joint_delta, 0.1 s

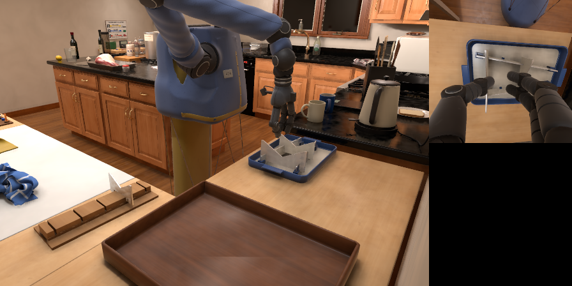R joints -30 126 31 124 -62 25 63, 606 -384 142, 1 11 -99, 6 99 11, 24, tips 0 -24 176, 15 23 178, -15 23 178. Torso joints 595. Base. Camera 1023 -1420 537, -53 76 -38, 82 57 1

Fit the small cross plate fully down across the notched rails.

R551454458505453498448501t500500500i500500500m500500500
